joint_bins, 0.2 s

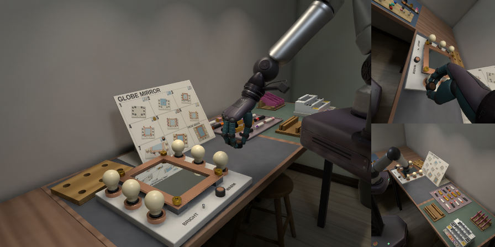R joints 22 50 61 127 -24 15 -56, 294 262 126, 0 0 -100, -21 98 0, 20, tips 15 29 124, 24 64 126, 6 64 125, -10 42 56, -22 42 51. Torso joints 732. Base. Camera -400 588 436, 93 -22 -31, -25 -97 -6

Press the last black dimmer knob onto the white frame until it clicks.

94 128 123 123 128 123 136 13 128 128 128 128 128 128 128 128 128 128 128 128 128 128 128 128 128 128 128
